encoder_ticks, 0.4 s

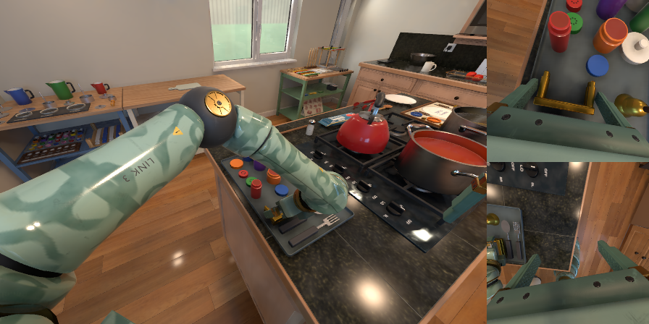R joints 134 59 -116 113 -105 110 -145, 412 -296 239, 0 0 -100, -35 -94 0, 110. L joints 108 -9 -131 80 113 -87 163, 511 38 34, 34 40 -85, 76 -65 0, 110. Torso joints 370. Base. Head 21 39. Camera 135 30 504, 73 27 -63, 35 -94 0
3572,2725,726,3339,851,3294,393,110,3272,1951,557,2960,3331,1058,3904,110,370,0,0,2048,2283,2492

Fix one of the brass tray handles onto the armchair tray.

3572,2725,726,3339,851,3294,393,110,3272,1949,557,2960,3332,1058,3905,70,370,0,0,2048,2283,2492
